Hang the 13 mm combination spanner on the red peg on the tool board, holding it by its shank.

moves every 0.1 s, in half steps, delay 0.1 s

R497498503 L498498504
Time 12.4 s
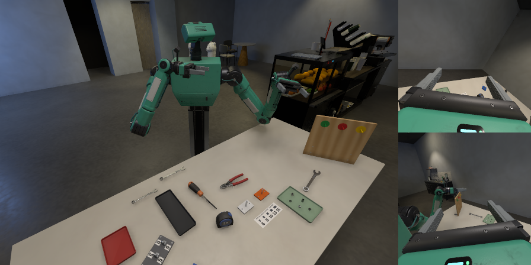C533 R507556487597507478478491403110e410632478 L614580461498507400403478500110e618660555

B500498503
B499492511
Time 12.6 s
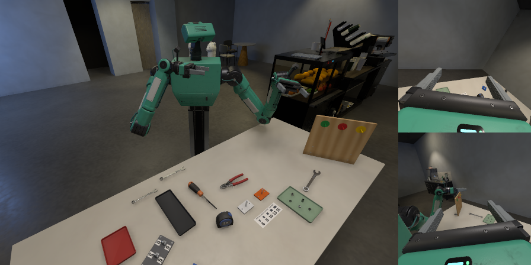C533 R507556487597507478479491403110e410632478 L614580461498507400403478500110e618660556

B498483523
R493498506 B497474535
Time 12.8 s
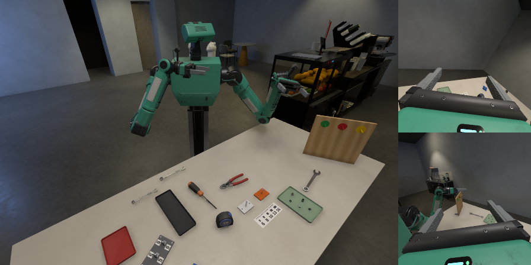C533 R508556487598507480481491402110e410632478 L615580464500507400403477498110e617660557

B497467545
B497460554
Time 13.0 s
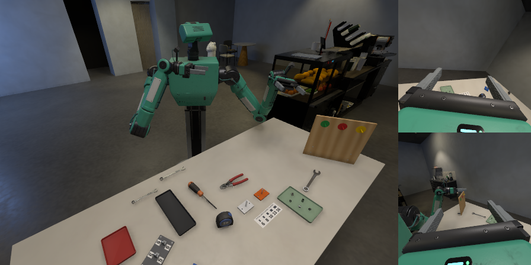C533 R507556490599507485486491401110e409632475 L615580472506507400403478493110e613660564

L497498501 B497453563
B497448570
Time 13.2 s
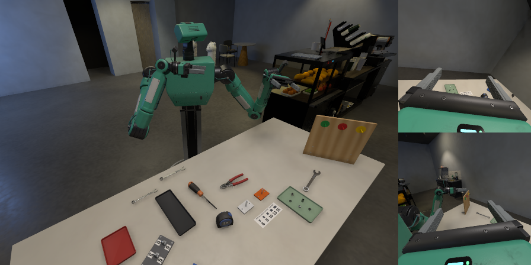C533 R505556493600507494494491401110e409632470 L614580484514507401404478485110e606660575

B497445575
B497442579
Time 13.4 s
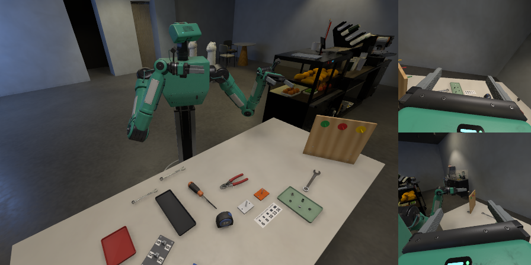C533 R503556496600507504505491401110e410632463 L612580499524507403406478475110e595660588

B497440581
B497440581
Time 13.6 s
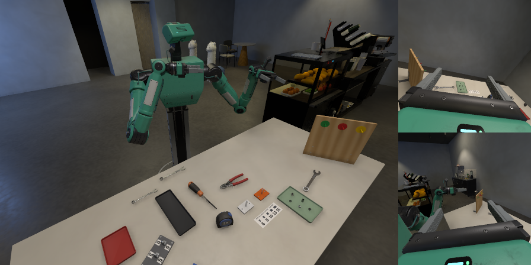C533 R500556499598507516516491402110e412632456 L608580515535507407409478464110e581660601

B497442579
B497445576
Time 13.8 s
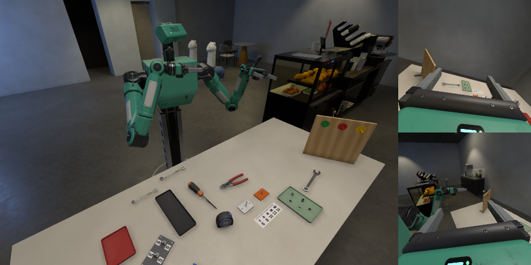C533 R496556502596507527528491404110e414632449 L602580531546507412414478454110e565660613

B497449571
B497453564
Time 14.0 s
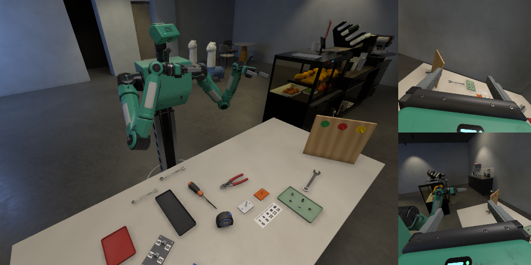C533 R493556504592507538538491408110e417632443 L595580544556507417420478444110e549660622

B497459555
B497467545
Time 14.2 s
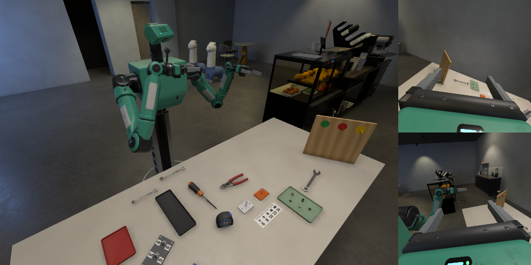C533 R491556506589507546546491412110e421632437 L589580555563507423425478437110e534660629

B498475535
B498483524
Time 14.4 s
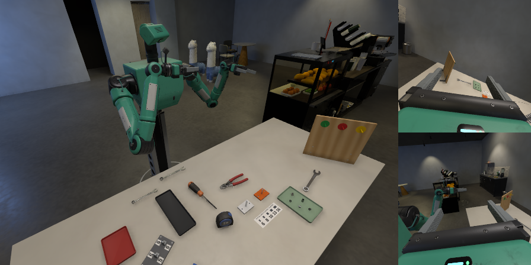C533 R488556507586507551552491415110e423632434 L583580562568507427429478433110e523660633

B499491512
hold
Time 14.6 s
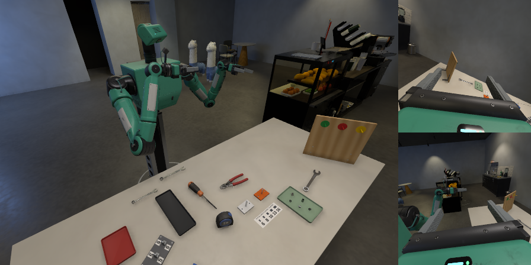C533 R487556507584507554554491417110e425632432 L580580565570507429431478431110e517660634

hold
hold
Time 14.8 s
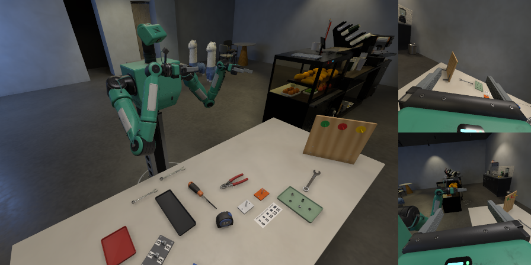C533 R487556507584507554555491417110e425632432 L580580566570507429432478431110e516660635

hold
hold
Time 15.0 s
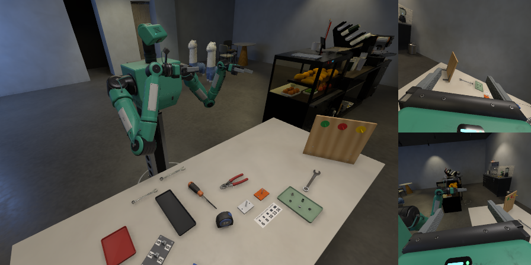C533 R488556508584507554555491417110e425632432 L581580566570507429432477431110e516660635

R490512489500500500460
R486528478499498502460
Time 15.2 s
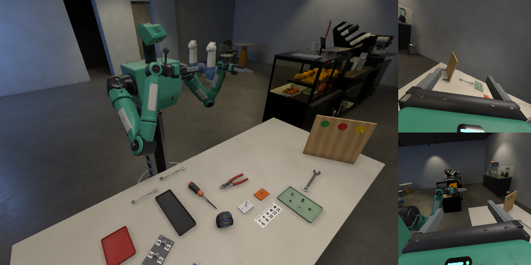C533 R487556507584507554555491417108e425632432 L580580566570507429432478431110e516660635

R479546464497496507463
R474558457493494510500
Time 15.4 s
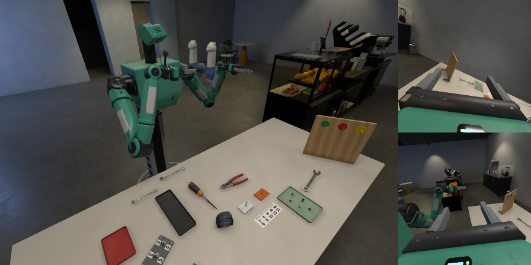C533 R486560505583508555555491417070e421635431 L581580566570507429432478431110e516660635

R469572448492494514500
R466582445490494517500
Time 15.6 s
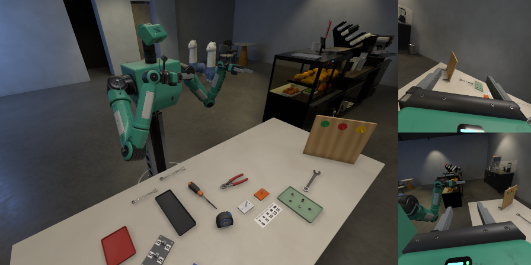C533 R484567499582513556557491419060e413638429 L581580566570507429431478431110e516660635

R465588442490494517500
R462588443491494516500e392538505
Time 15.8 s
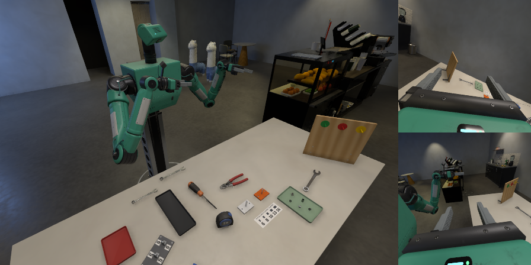C533 R480576493580520557559492420060e402642428 L580580566570507429431478431110e516660635

R462588443492496516500e396534512
R464590444492498516500e397526514
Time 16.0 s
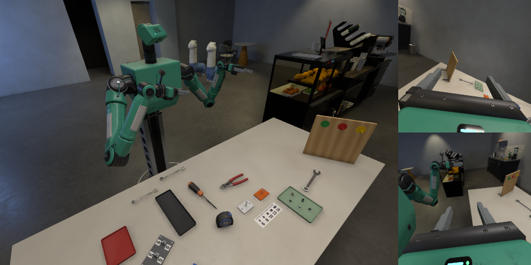C533 R477585487577526558561493421060e390646428 L581580566570507429431478431110e516660635

R464590444491500516500e398520517
R463590446491502516500
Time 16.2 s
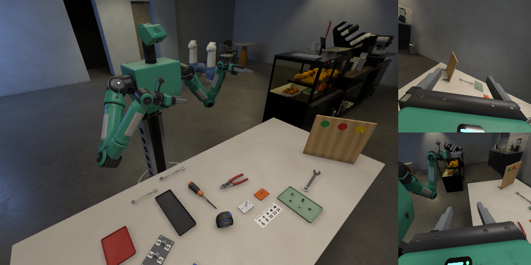C533 R473595481575532557562495422060e379649430 L581580566570507429431478431110e516660635

R463590446492502514500
R463590446492502514500
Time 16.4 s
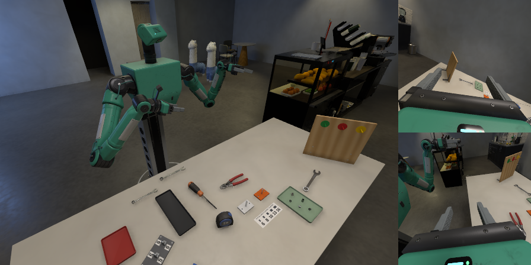C533 R470604475574538555561495421060e368651432 L580580566570507429431478431110e516660635

R463590446491504516500
R464590448491504516500
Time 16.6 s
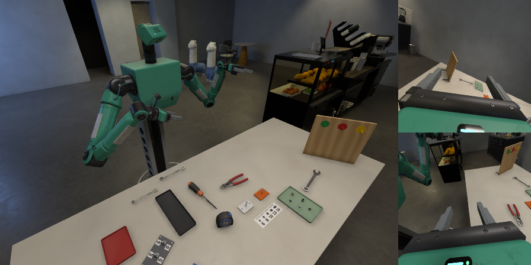C533 R466614469573543554561496421060e358652435 L580580566570507429431478431110e516660635

R464592448491504516500
R463594450491504516500e438494524
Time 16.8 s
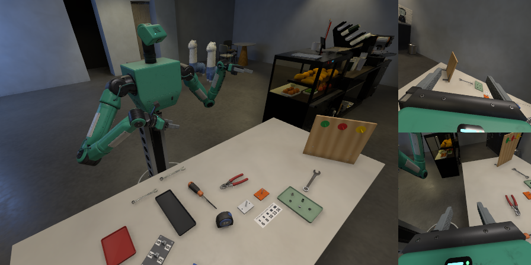C533 R463623463571548551560497420060e349651437 L580580566570507429431478431110e516660635

R463594450490504517500e448494522
R465594451489502519500
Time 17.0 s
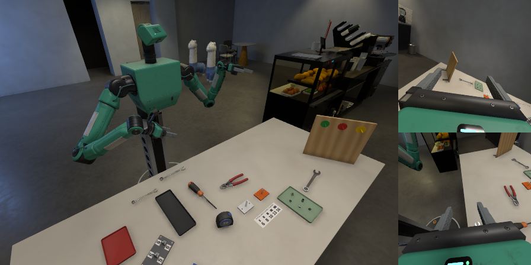C533 R459634458569554548559497419060e342650440 L580580566570507429431478431110e516660635

R467594452489502519500
R468596455489502519500
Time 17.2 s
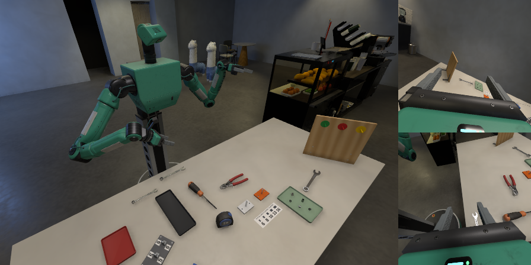C533 R456644452565560546558498419060e337650442 L580580566570507429432478431110e516660635

R469598457488500521500
R474598461486500520500
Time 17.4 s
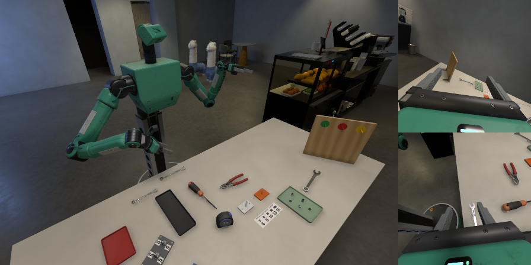C533 R453654447561566543558499418060e333648443 L580580565570507429432478431110e516660635

R481588469488500517500
R487574481492500514500
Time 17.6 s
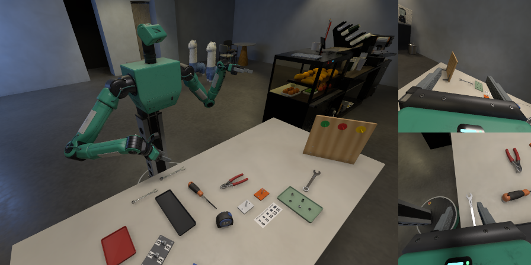C533 R451664443556572540558499419060e332647443 L580580565570507429432478431110e516660635

R495554491494500508500
R498536499e508514510
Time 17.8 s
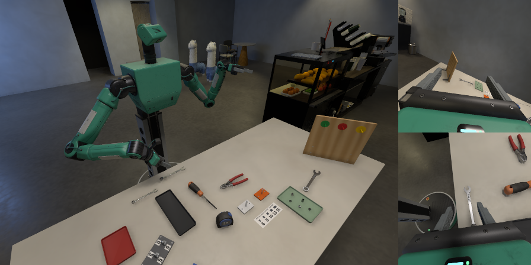C533 R450672441553576538558500419060e331648444 L580580565570507429432478431110e516660635

R499518502499500502500
hold
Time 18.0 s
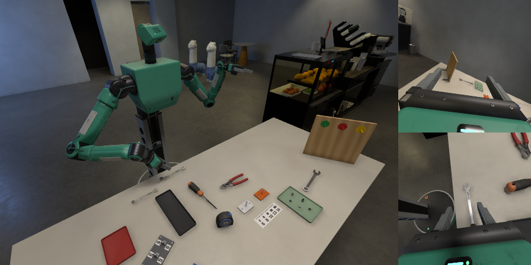C533 R450675441553576538558500419060e332649445 L580580565570507429432478431110e516660635

hold
hold
hold
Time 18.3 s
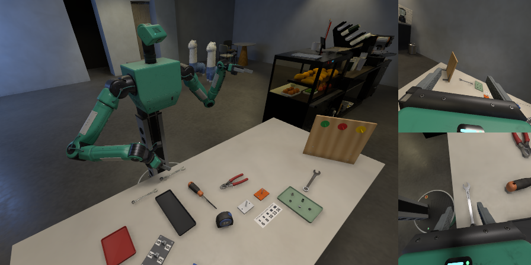C533 R450675441552577538558500419060e332649445 L580580565570507429432478431110e516660635

R499496502
hold
hold
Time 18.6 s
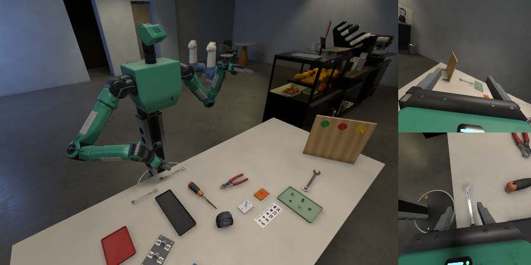C533 R450675441552577538558500419060e332649445 L580580566570507429432478431110e516660635

R497498501
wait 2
R499514493500500500474
R498532486
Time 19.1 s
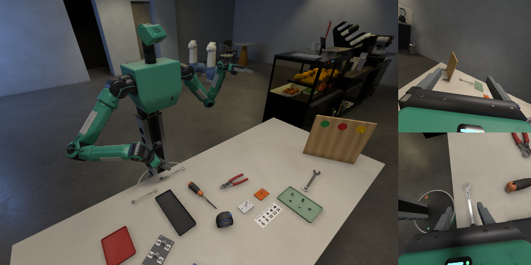C533 R450675441552577538558500419060e332649445 L580580566570507429432478431110e516660635

R502550486
R506558492
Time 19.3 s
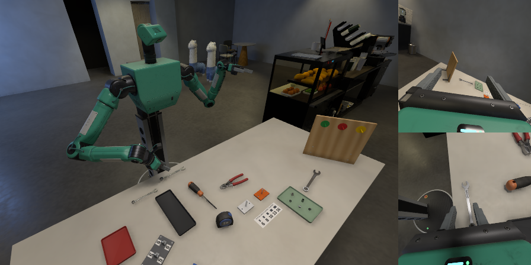C533 R450678440552577538558500419034e332650446 L580580566570507429432478431110e516660635

R507552499
R507540503
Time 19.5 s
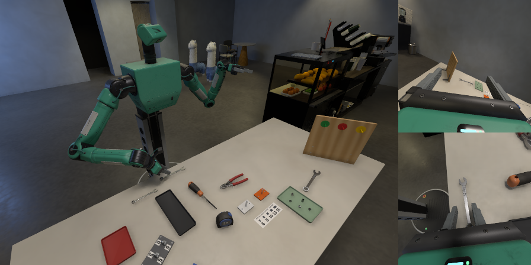C533 R451684439552576538558500419034e333652447 L580580565570507429432478431110e516660635

R505524504
R503514503
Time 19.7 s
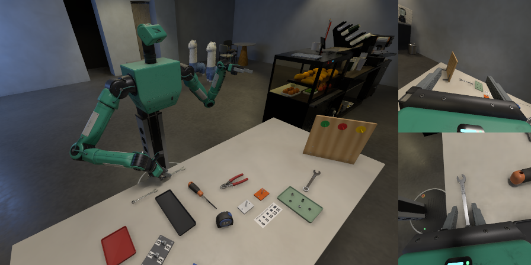C533 R452689439552576538558500419034e334653448 L580580565570507429432478431110e516660635

R499506502
hold
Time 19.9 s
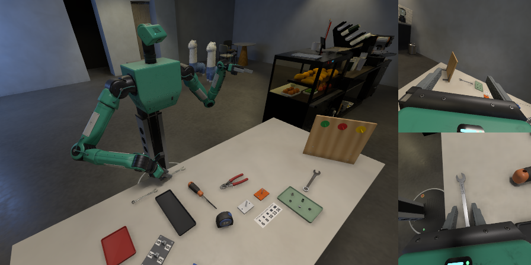C533 R452691439552576538558500419034e335654449 L580580566570507429432478431110e516660635

R499502502500498500500
hold
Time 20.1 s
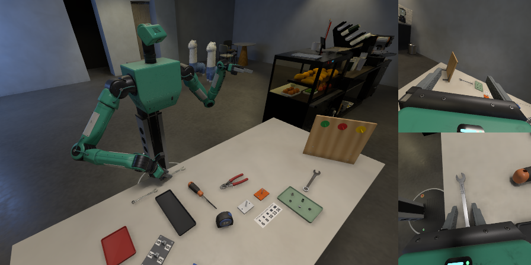C533 R452691439552576537558500419034e335654449 L580580566570507429432478431110e516660635

hold
R499502502500500500466
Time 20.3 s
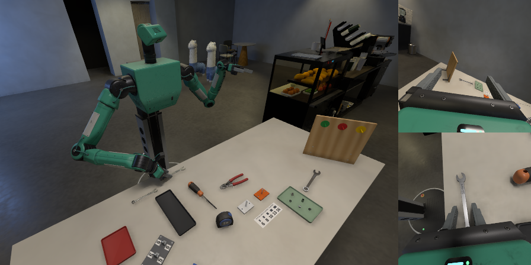C533 R452691439552576538559500419034e335654449 L580580566570507429432478431110e516660635

hold
hold
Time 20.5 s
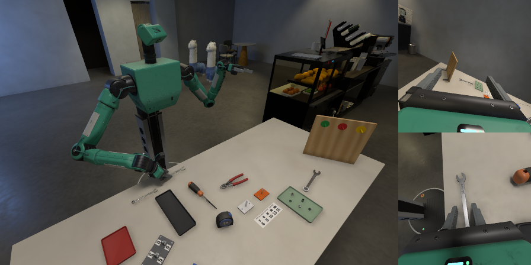C533 R452691439552576538559500419030e335654449 L580580566570507429432478431110e516660635

hold
hold
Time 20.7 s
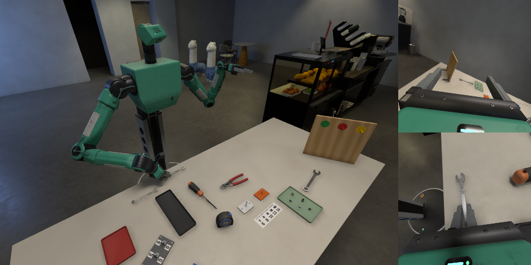C533 R452691439553576538559499419010e335654449 L580580565570507429432478431110e516660635

hold
hold
R496484500
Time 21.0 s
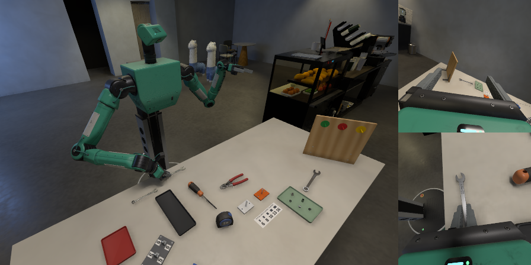C533 R452691439553576537559499419009e335654449 L580580566570507429432478431110e516660635

R494466499500500500500
R494440495500504500500
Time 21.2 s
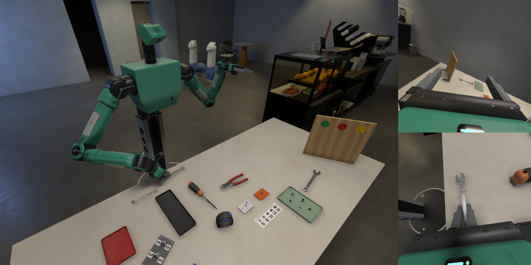C533 R452689439552577538559500419009e335654448 L580580565570507429432478431110e516660635

R493426492505508503500e496482485
R489418486515522507500e493482486
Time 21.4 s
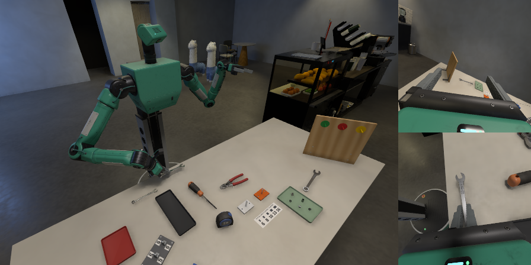C533 R451682438553577537557500418009e334652447 L580580565570507429432478431110e516660635

R484418482524536511500
R478422477526542514500
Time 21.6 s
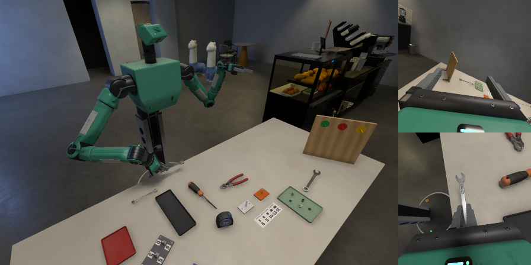C533 R450674437554576537549507413009e333650445 L580580566570507429432478431110e516660635

R474428470526542514500
R469434466529544513500
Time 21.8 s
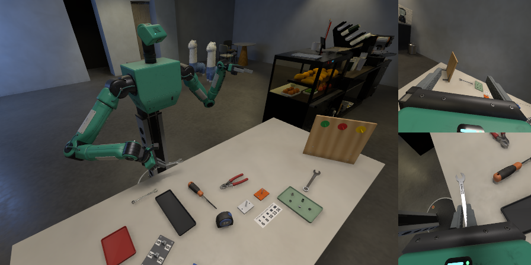C533 R448666434555575536534519408009e331647444 L580580566570507429432478431110e516660635

R467440463529544513500
R462444458529542513500
